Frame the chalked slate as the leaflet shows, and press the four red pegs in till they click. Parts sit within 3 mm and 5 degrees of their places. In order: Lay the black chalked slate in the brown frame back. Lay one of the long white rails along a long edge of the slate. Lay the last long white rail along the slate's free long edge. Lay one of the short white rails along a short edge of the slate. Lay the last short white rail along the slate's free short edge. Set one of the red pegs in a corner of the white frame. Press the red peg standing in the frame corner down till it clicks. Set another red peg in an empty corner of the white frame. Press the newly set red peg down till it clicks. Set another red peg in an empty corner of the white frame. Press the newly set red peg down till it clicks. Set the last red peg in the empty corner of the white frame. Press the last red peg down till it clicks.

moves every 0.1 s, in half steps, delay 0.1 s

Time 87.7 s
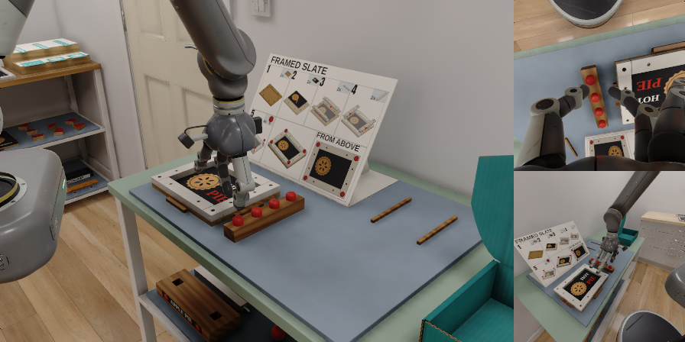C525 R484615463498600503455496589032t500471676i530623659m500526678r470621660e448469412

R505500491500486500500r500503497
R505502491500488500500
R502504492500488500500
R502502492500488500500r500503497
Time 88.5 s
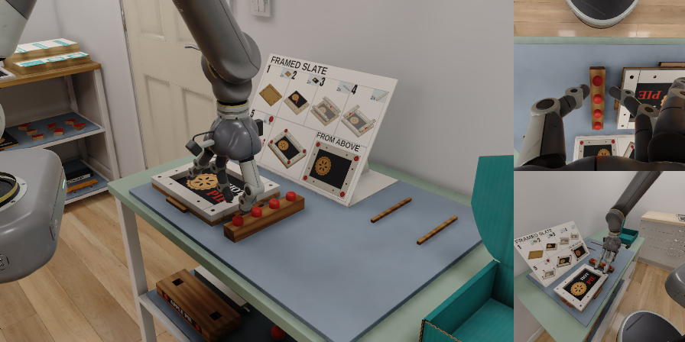C525 R486616459497600503439496579032t500471676i530623659m500527678r470622660e450469409

R500508500
R500510500
R500512500
R500512500
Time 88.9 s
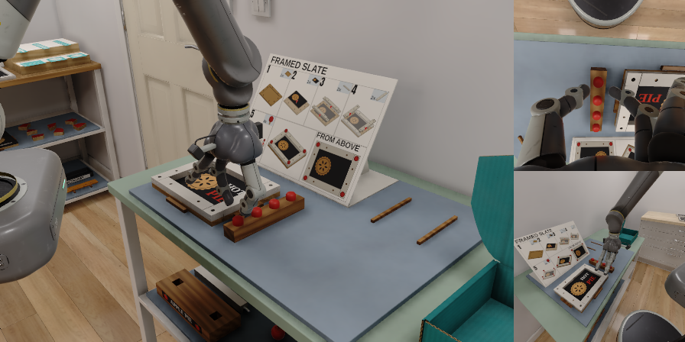C525 R486618459497600503436496577032t500471676i530623659m500527678r470622660e452471410

R500510500
R500508500
hold
hold
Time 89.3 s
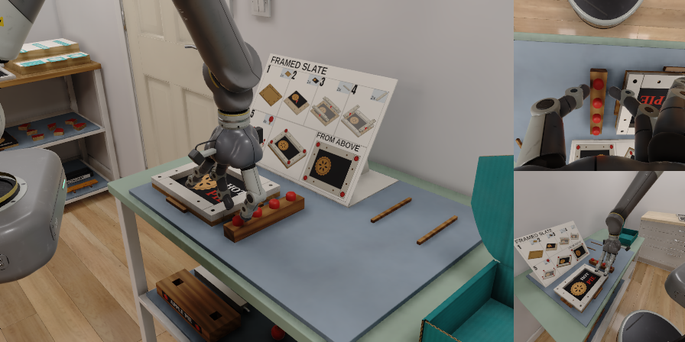C525 R486620459497600503436496577032t500471676i530623659m500527678r470622660e453472410

hold
hold
R498508499
R498516499
R500520500
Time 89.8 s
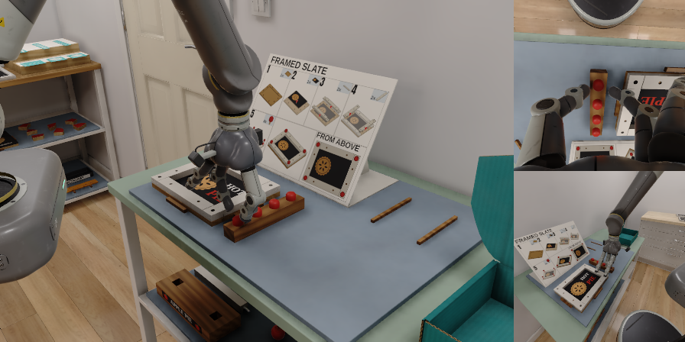C525 R485622459497600503436496577032t500471676i530623659m500527678r470622660e453472411

R500520500
R498516499
R500510500
hold
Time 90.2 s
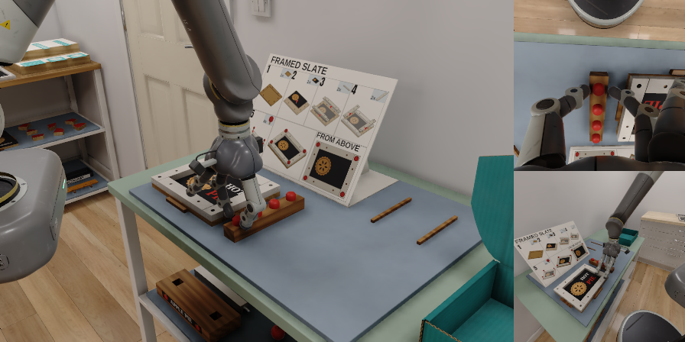C525 R485626459497600503436496577032t500471676i530623659m500527678r470622660e456474412

R500502500
Rt500504500m500496500r500503497
Rt500511500m500488500
Rt500505500m500495500
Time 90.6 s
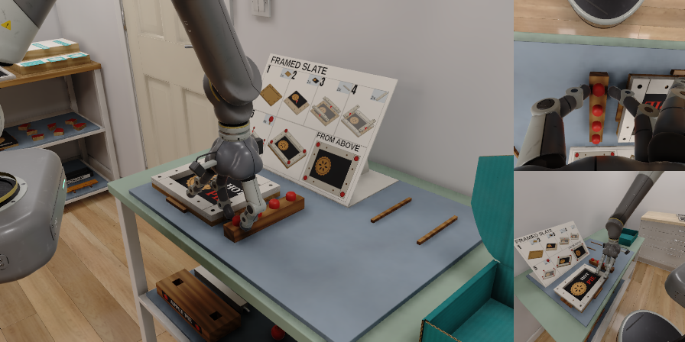C525 R485626459497600503436496577028t500473676i530623659m500525678r470622660e456475413

Rt500507498i500500499m500489497r500502498
Rt500516494i500497502m500476489r500499501
Rt500525488i500494505m500463480r500495504
Rt500526488i500494505m500463480r500493506
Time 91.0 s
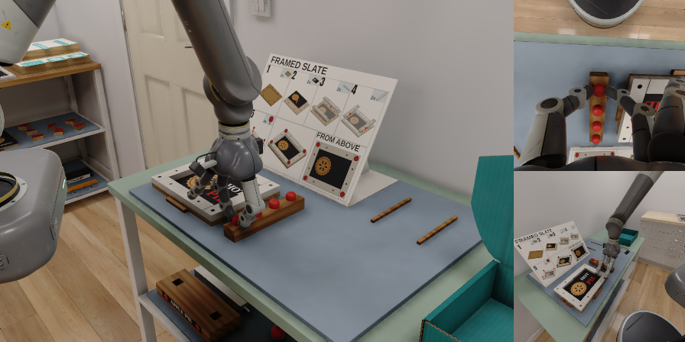C525 R485626459497600503436496577017t500478675i530618663m500519677r470620661e456474413

Rt500526488i500495504m500462479r500492506
Rt500525489i500495503r500492506
Ri500496503m500461479r500493505
Ri500497502
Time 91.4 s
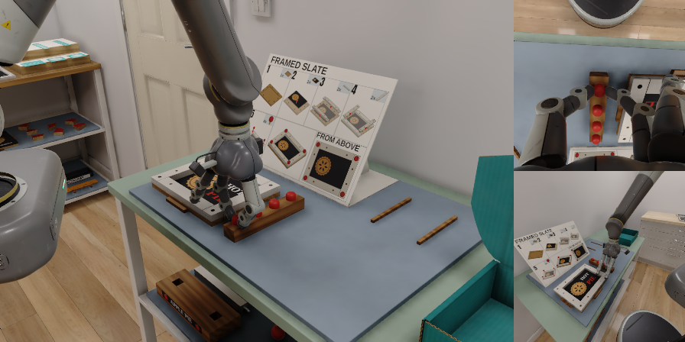C525 R486626459497600503436496577016t500480675i530610669m500519677r470611668e456474413

R500496500i500496503r500498501
R501472498i500498501
R497448501
R485452515r500497502
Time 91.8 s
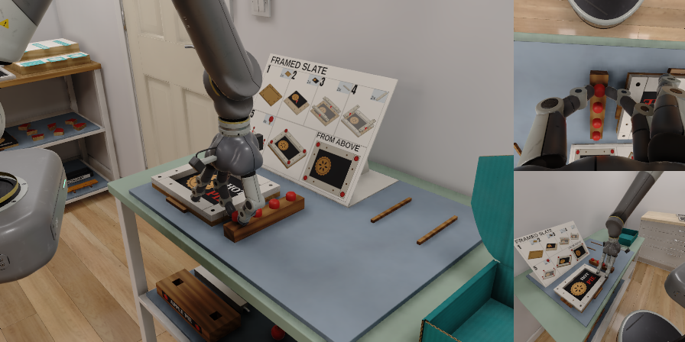C525 R485620459497600503436496577016t500480675i530607671m500519677r470607670e452471410

R473472531i500497501r500495503
R458488550i500496502r500496502e475492530
R444492564i500495503
R434494574i500494503r500498501
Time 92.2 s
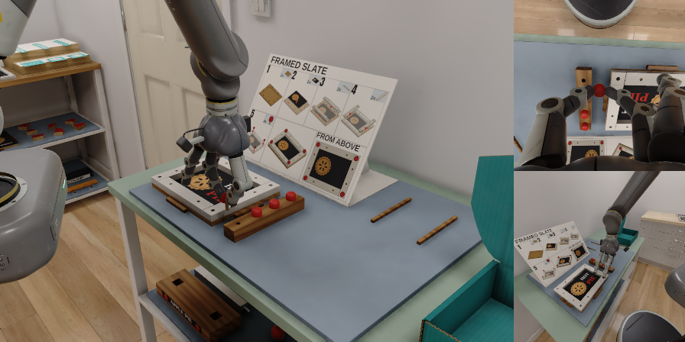C525 R476616469497600503436496577016t500480675i530603673m500519677r470603673e447469415

R431496577r500497502
R430500579
R430500579i500497501r500498501
R430500579i500497501r500500499
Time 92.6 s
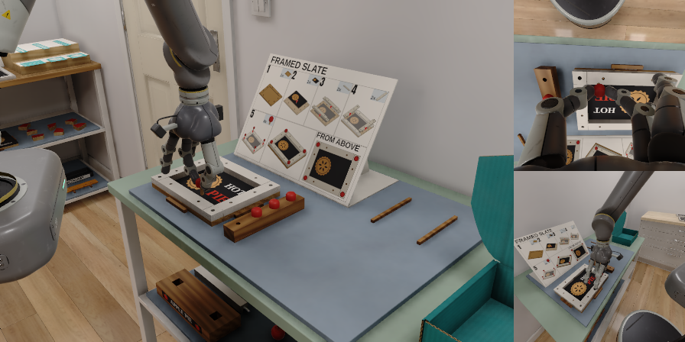C525 R463616484497600503436496577016t500480675i530598675m500519677r470600675e443470423

R430498579
R428500578i500498501r500499500
R431500577r500495502
R434502574
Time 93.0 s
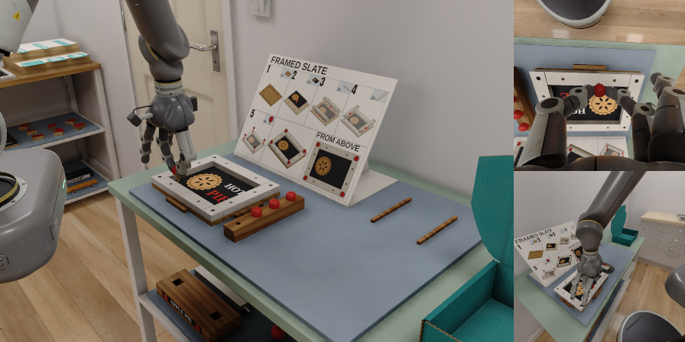C525 R448616502497600502436496577016t500480675i530595676m500519677r470599674e439472434

R440506568
R452510554
R467512537
R484512519
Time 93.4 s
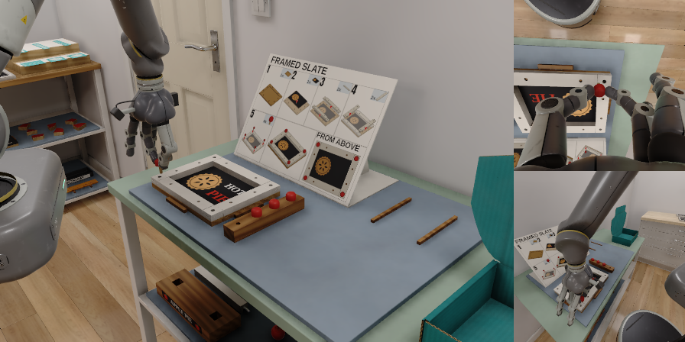C525 R435618516497600502436497577016t500480675i530594677m500519677r470595676e434477446

R495510506
R500506500
hold
hold
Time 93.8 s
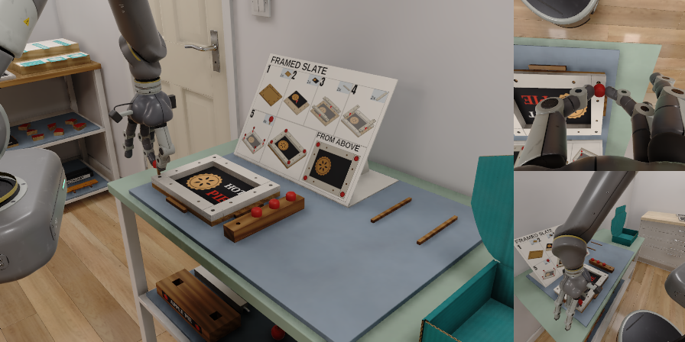C525 R434619517497600503436496577016t500480675i530594677m500519677r470595676e434478447

hold
hold
R500504500
R500506500
R500508500
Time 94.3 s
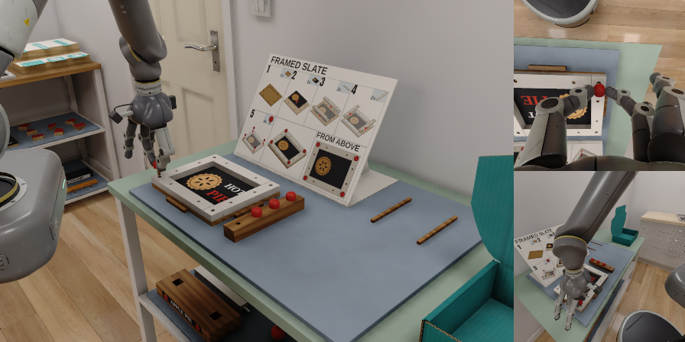C525 R434620517497600503436496577016t500480675i530594677m500519677r470595676e435478447

R501508498
R501510498
R498510499
R498508499
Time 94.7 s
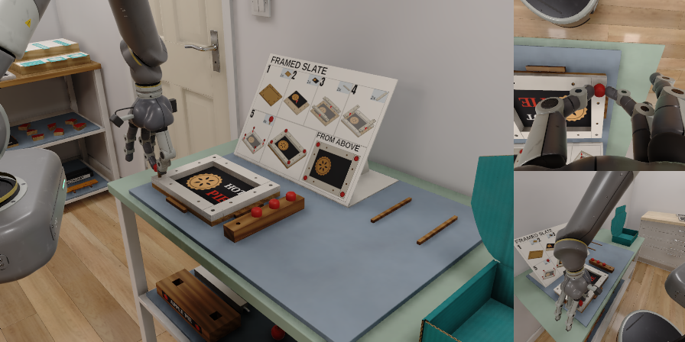C525 R435622517497600503436496577016t500480675i530594677m500519677r470595676e435479448

R500508500
R500510500
R500510500
hold
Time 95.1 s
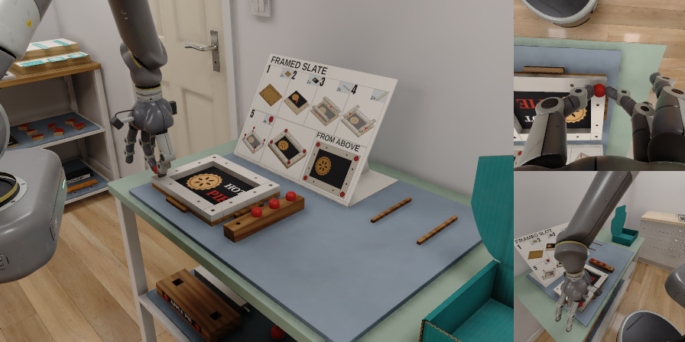C525 R434623517497600503436496577016t500480675i530594677m500519677r470595676e435480449

hold
hold
R501508498
R501514498
R500516500
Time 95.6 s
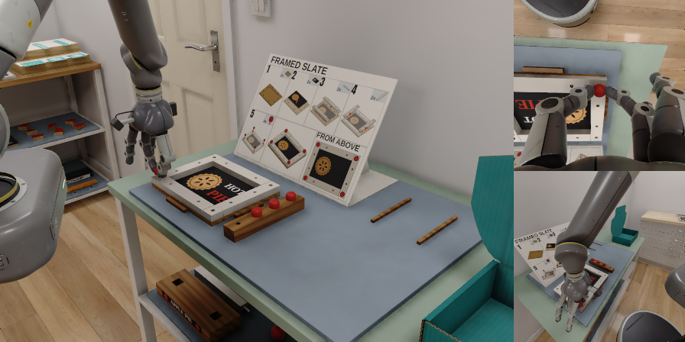C525 R434624517497600503436496577016t500480675i530594677m500519677r470595676e436481450

R500516500
hold
Rt500518493m500470486
R498506499t500506498m500489496
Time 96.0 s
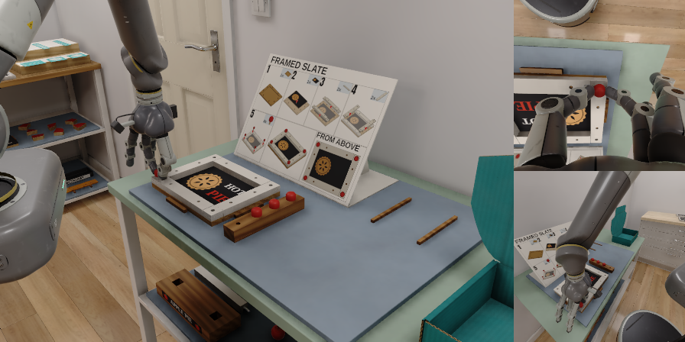C525 R435625517497600503436496577016t500480674i530594677m500519677r470595676e436481450

R499500497t500499500m500501500
R501490498t500498500m500502500
R500478500t500497500m500502500
R495468504t500496500m500503500
